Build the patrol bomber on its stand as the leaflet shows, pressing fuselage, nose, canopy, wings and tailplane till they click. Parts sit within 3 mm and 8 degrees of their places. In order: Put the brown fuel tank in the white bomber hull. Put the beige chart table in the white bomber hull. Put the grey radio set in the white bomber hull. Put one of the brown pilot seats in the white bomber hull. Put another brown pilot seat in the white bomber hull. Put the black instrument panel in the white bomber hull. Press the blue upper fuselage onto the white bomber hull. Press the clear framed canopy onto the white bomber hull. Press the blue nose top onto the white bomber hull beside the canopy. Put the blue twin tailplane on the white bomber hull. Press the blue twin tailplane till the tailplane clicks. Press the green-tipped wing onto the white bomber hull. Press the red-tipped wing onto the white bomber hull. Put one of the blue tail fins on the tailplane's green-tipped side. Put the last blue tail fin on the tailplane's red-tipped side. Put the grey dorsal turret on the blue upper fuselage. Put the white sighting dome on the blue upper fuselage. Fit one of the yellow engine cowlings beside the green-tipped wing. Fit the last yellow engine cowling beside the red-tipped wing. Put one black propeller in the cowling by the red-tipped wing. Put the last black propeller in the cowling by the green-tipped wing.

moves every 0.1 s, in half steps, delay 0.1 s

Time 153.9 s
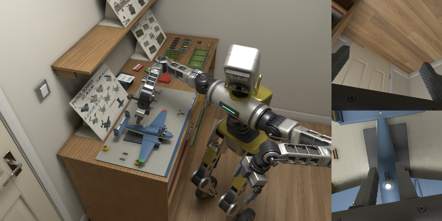C543 R451778528474597505519500598027e489726594 L566746397466594494518500402110e656702400

R392530548500464477500
R398532548500464478500e466504462
R408530544501468480500e459502449
R431526533503476486500
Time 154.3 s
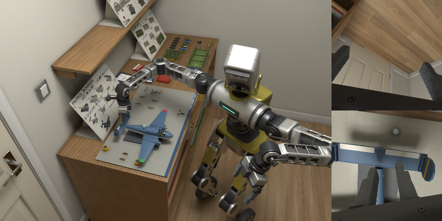C543 R429784539492600499492500600027e485727589 L566745397466594494518500402110e656702400

R456522519503484490500
R478514511503490497500
hold
R500502500
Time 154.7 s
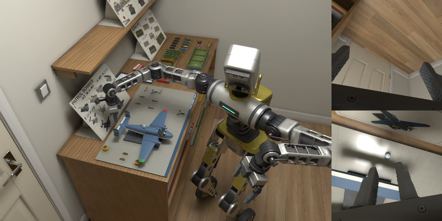C543 R418788544500600500480501598027e480728581 L566746397466594494518500402110e656702400

hold
hold
hold
R500518500
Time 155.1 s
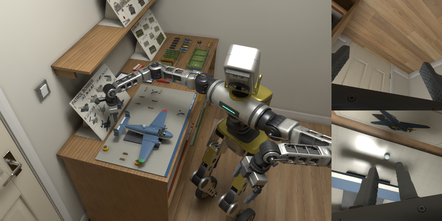C543 R418789544500600500479500598027e480728581 L566746397466594494518500402110e656702400

R500536500
R500548500
R499550498
R499550498
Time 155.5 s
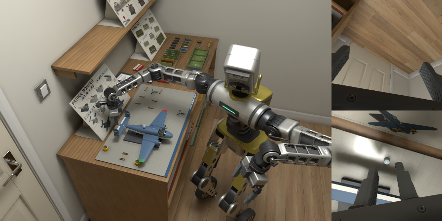C543 R418797544500600501479499598027e480730580 L566746397466594494518500402110e656702400

R500550500
R501544502
R500534500
R500518500
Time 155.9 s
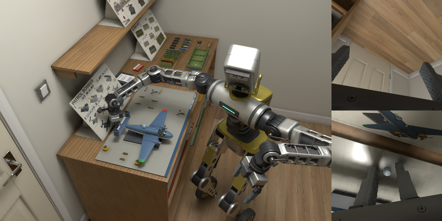C543 R418807544500600500479500598027e479733578 L566746397466594494518500402110e656702400

hold
hold
hold
R499498498500500500473
hold
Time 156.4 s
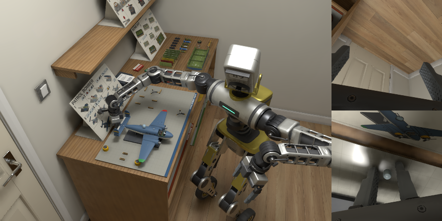C543 R418808544500600500479500598027e479734578 L566746397466594494518500402110e656702400

R500500500
hold
R500498500
R500486500
R500470500
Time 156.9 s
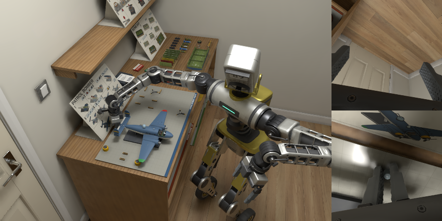C543 R418808544500600500479499598012e479734578 L566746397466594494518500402110e656702400

R502448499500498500500
R507428497499492498500
R521416492499474498500
R537416486500452500500
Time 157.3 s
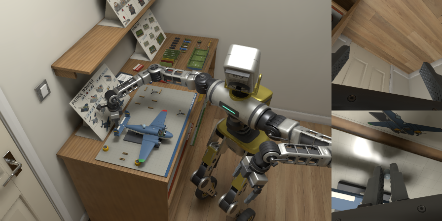C543 R418797544500600500476500597012e480731580 L566746397466594494518500402110e656702400

R557438476500426500500
R572462470499408498500
R579476465499400498500
R581478465499398498500
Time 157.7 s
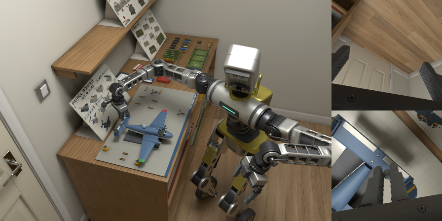C543 R430783539499600500432500573012e484727587 L566746397466594494518500402110e656702400

R581480466501398497500
R579480467502398499500
R579484467499398498500
R579488465499398498500
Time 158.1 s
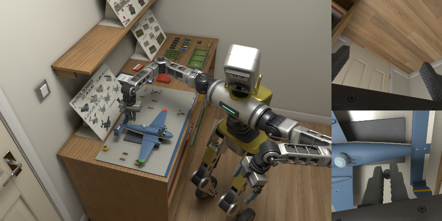C543 R447779532499600501400499505012e487726592 L566746397466594494518500402110e656702400

R579496465499398498500
R579500467499400498500
R576508469499404498500
R568514471500412500500
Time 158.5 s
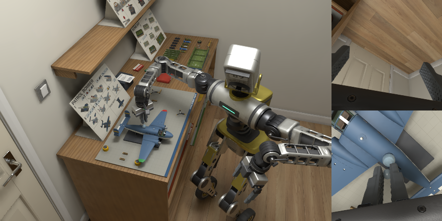C543 R464777524500600500424500435012e488726593 L566746397466594494518500402110e656702400

R552514478500432500500
R535512484501454497500e493496492 Le500502500
R518512491501478497500
R505508496500494500500
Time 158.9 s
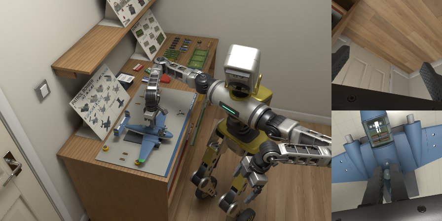C543 R476780520500600500467500406012e487726591 L566746397466594494518500402110e656702400

R503508501
R501506502
hold
hold
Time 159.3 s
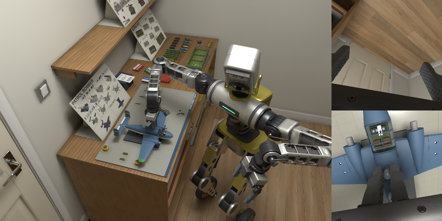C543 R477781519500600500470500405012e487726591 L566746397466594494518500402110e656702400

hold
R498504501
R497508499
R498510501
R500508500
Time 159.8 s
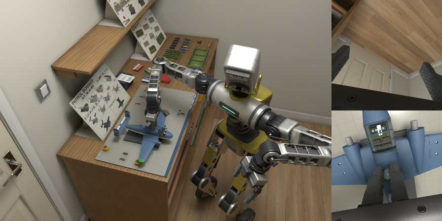C543 R476782519500600500470500405012e487726591 L566746397466594494518500402110e656702400

R500508500
R500508500
R500508500
R500510500
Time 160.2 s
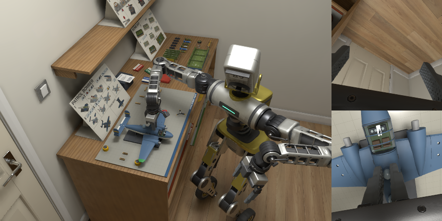C543 R476784519500600500470500405012e487727591 L566746397466594494518500402110e656702400

R500508500
hold
hold
R500500500
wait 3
R500500500500500500510
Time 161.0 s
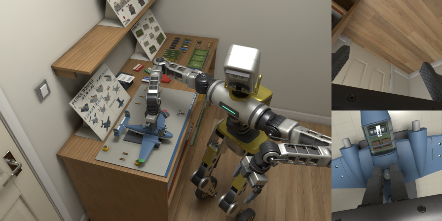C543 R476785519500600500470500405012e487727591 L566746397466594494518500402110e656702400

hold
hold
hold
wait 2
R500486500
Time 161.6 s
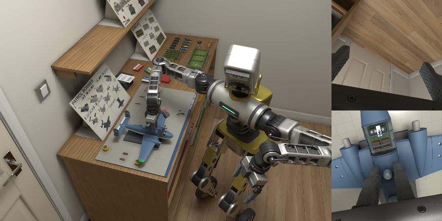C543 R476785519500600500470500405022e487727591 L566746397466594494518500402110e656702400

R497472497499500498500
R482466477496502491500
R465472454495506481526
R447496430490508469500
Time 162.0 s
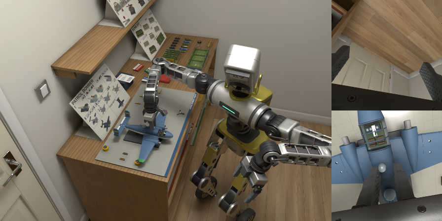C543 R474779516505600498469500405022e485726589 L566745397466594494518500402110e656702400

R436524413486512463500
R432540406483512462500
R432544408484512463500
R438544417485512467500
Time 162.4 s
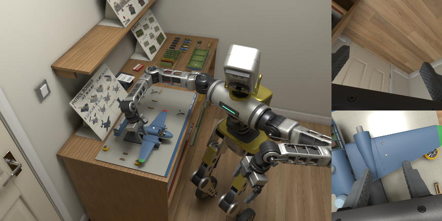C543 R460784498531594487461500408048e476729572 L566746397466594494518500402110e656702400

R443542425485510472500
R455540438487508477500
R466536455489506483500
R479526474495504491500
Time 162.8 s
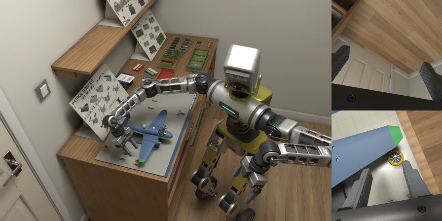C543 R449793483549584476455501411048e471737551 L566746397466594494518500402110e656702400

R492514490
R499504498500502500500
hold
hold
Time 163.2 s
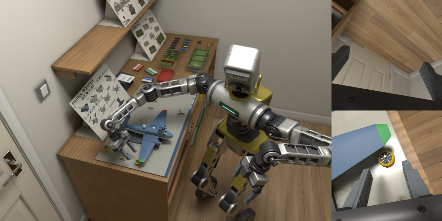C543 R447795480551582473453500412048e471739544 L566746397466594494518500402110e656702400

R509514496
R518528491e501504504
R524536489
R524536489
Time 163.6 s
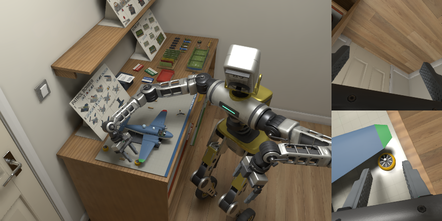C543 R450799479551582473453500412048e471740545 L566746397466594494518500402110e656702400

R522534489
R516526492
R509516495
hold
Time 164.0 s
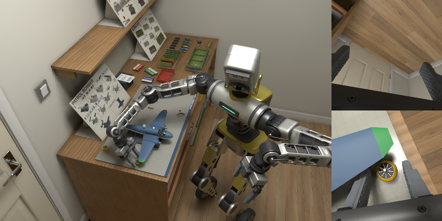C543 R454805477551582473453500412048e472743545 L566746397466594494518500402110e656702400

hold
hold
R500498500500500500460
R500498500500500500460
R500500500500500500467
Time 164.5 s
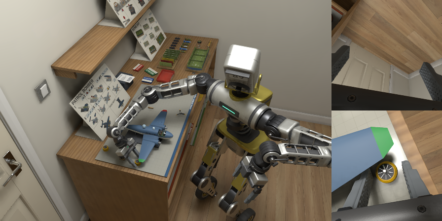C543 R454806477551582473453500412033e472743545 L566746397466594494518500402110e656702400

hold
R500500500
R500498500
R495484504
R486466508
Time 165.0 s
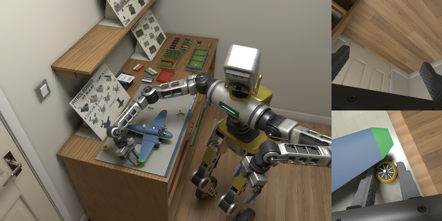C543 R454805477551582473453500412031e472743545 L566746397466594494518500402110e656702400

R481452512
R481450512
R492446512504498505500
R512440515513494516500
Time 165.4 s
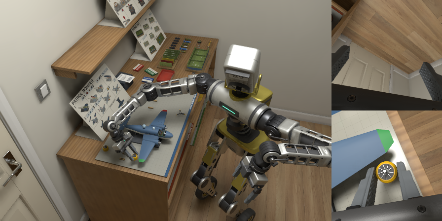C543 R450795480550582474453500412031e471739546 L566746397466594494518500402110e656702400

R535448519522488530500
R553470527532484543500
R559484531537482550500
R568488536542478559500
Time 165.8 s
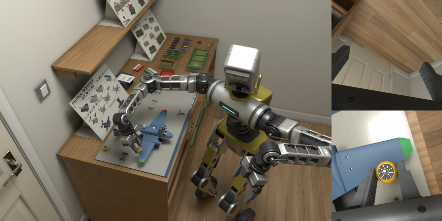C543 R457787483533594490459505409031e471731553 L566746397466594494518500402110e656702400

R578490541550474569500
R587492542554474578500e494464434
R590494538551472581500e500444384
R585506536547474578500e517448339
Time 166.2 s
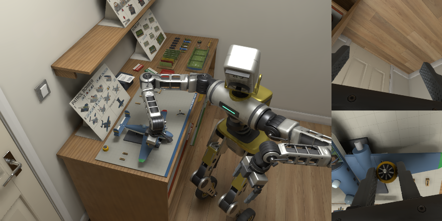C543 R476785493474592529471521407031e470724548 L566746397466594494518500402110e656703400

R573528534543478571500e535484319
R558546527533482558500e550530335
R537550513519488533500e545538388
R517542506508494514500e530520439
